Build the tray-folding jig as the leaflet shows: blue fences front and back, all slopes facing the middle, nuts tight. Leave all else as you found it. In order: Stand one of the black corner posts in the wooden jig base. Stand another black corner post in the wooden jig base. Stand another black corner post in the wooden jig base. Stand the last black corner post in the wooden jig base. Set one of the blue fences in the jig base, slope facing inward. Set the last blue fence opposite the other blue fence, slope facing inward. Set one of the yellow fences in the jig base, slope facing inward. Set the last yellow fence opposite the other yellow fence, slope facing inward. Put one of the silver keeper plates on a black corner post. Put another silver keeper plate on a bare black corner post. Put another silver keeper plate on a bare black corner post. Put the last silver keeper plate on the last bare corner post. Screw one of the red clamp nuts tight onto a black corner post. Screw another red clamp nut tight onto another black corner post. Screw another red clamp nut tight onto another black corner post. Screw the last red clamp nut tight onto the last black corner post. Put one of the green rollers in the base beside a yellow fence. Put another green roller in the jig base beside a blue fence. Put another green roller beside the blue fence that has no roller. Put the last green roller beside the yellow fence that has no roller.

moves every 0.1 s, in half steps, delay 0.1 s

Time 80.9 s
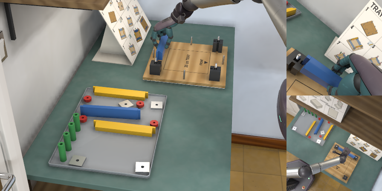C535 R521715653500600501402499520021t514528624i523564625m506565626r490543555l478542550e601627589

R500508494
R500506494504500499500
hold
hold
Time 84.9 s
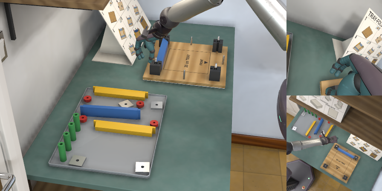C535 R502708611501600501433500574034t515522624i524571626m506572626r490540566l479539560e572603543

R447494391500548500500
R448496389500548500500
R448496389502548501500
R448498389501548503500
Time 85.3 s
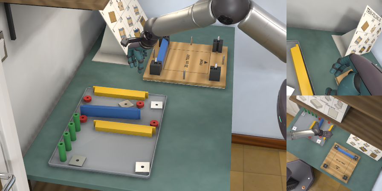C535 R493707592501600500456500590034t515522624i524571626m506572626r490540566l479539560e560611514

R449498389499548502500
R449498389499550502500
R451500392500550500500e484580431
R452512394500548500500e482586449
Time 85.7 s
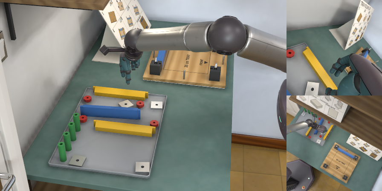C535 R484707573500600500483500599034t515522624i524571626m506572626r490540566l479539560e555624495

R454536400500544500500e478588471
R464558420499534502500
R479572450499522502500
R493564478497512501500
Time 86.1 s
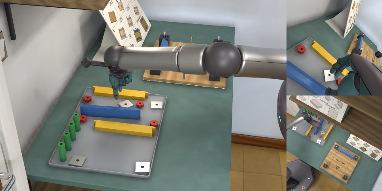C535 R476713557500600501507499600034t515522624i524571626m506572626r490540566l479539560e552638487

R500540494
hold
R502502501500500500500
hold
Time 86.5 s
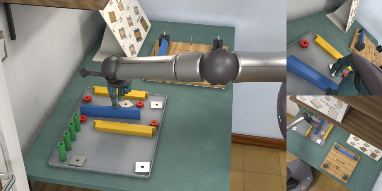C535 R475720556500600500511500599034t515522624i524571626m506572626r490540566l479539560e551643488

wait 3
R503498503
R504498506
hold
hold
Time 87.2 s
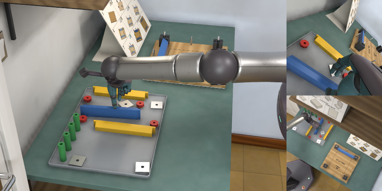C535 R475720556500600500511500599034t515522624i524571626m506572626r490540566l479539560e551644488

hold
Rt500497500i500503500m500503499
hold
hold
hold
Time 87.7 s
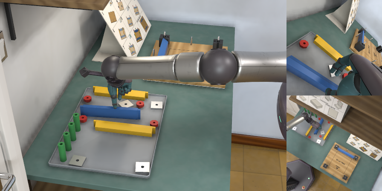C535 R476720556500600500511500599038t515520624i524573626m506574625r490540566l479539560e551643488

R502500501
R502508501
R502518501
R502530501
R502538501
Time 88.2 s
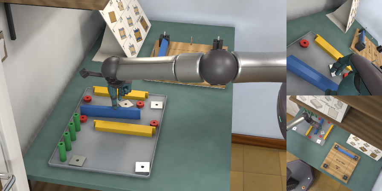C535 R475722556500600500511500599040t515519624i524574626m506575625r490540566l479539560e551644488

R502540501
R504536501
R503526503
hold
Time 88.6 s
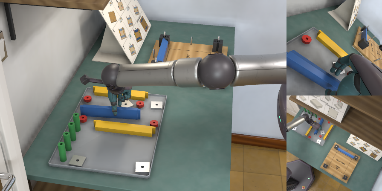C535 R475728556500600500511500599040t515519624i524574626m506575625r490540566l479539560e550648489

hold
hold
R502498501t500504500i500496500m500497500
Rt500512500i500487500m500489500
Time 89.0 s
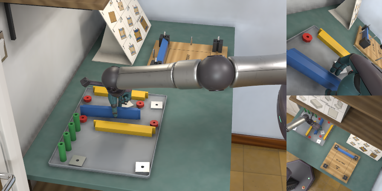C535 R475730556500600500511500599040t515519624i524574626m506575625r490540566l479539560e550649489

Rt500512500i500487500m500489500
Rt500510500i500493499m500489500
Rt501500500i499497499m500501500
Rt501510497i499493498m500497498r500501499l500500499
Rt502521493i498488497m499493496r500500497l501500497
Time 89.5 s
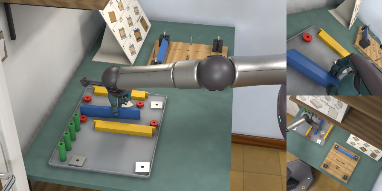C535 R475730556500600500511500599024t515526625i524565626m507566626r490540566l479539560e550649489

Rt503529489i498484495m499487495
Rr500500497
R504476501i497483494m500487495r500500497l501500497
R504450501
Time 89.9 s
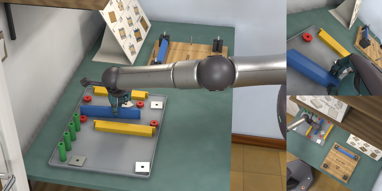C535 R475730556500600500511500599021t515529624i525564626m506565625r490540562l479539557e550649489

R503414503500498500500r500500497
R506386506500496500500m499487495r500500497l500500498
R519374517500492500500e520426490
R534376531500488500500
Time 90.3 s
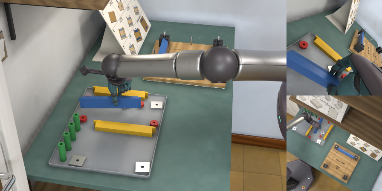C535 R476716557500600500510500600021t515529624i524564626m507565625r491540559l479539554e551642488

R558404552500480500500r499501498l500501499
R578436569500470500500
R594468583500464500500
R600486590500460500500r500501499l500501499
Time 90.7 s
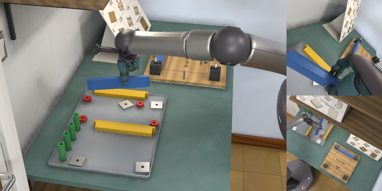C535 R483702564500600500499500600021t515529624i524564626m507565625r490540557l479540552e557627486

R603494593500460500500
R603496593500460500500
R604498591499460502500r500502499l500501499
R603498593499460502500
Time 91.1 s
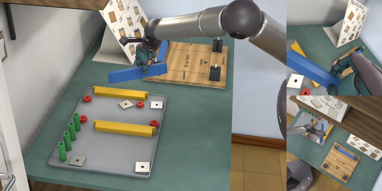C535 R502700581501600499473501596021t515529624i524564626m507565625r490541557l478541551e563611493

R603498593502460501500
R601498592502460501500
R597498587502460501500
R592496583499462502500e597444648
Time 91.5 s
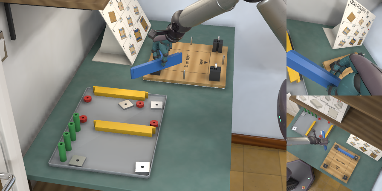C535 R519701596501600500452501588021t515529624i524564626m507565625r490543556l478542551e573595514

R587494579499466502500
R584494576500468500500
R584494576502466501500e612482623
R587494579502466501500e614494616
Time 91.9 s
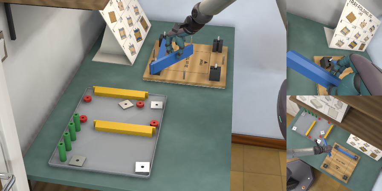C535 R532701608500600499437501578021t515529624i524564626m507565625r490543556l478542551e590587538

R591494580499464502500e613504607
R595494586499462502500
R598496589501460503500
R602496590502460501500
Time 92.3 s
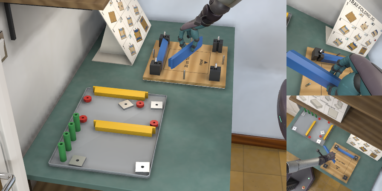C535 R546700621500600499422501563021t515529624i524564626m507565625r490543556l478542551e608587557

R603496593502460501500
R604496591500460500500
R604498591499460502500
R603506589499462502500
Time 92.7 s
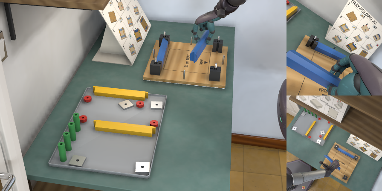C535 R565700639500600500408500540021t515529624i524564626m507565625r490543556l478542551e624592570

R598520583500462500500
R574538562500472500500
R541554533500484500500
R516548510
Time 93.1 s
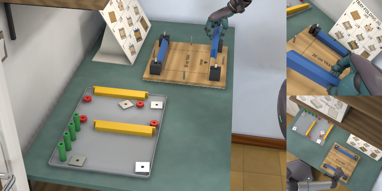C535 R579703652500600500403500522021t514529624i524564626m507565625r490543556l478542551e634602581

hold
R501510498
hold
hold
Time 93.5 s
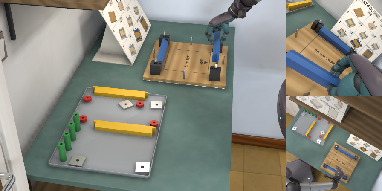C535 R580710653500600500402500520021t514529624i524564626m507565625r490543556l478542551e635607584

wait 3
R499496496
R498496493
hold
hold
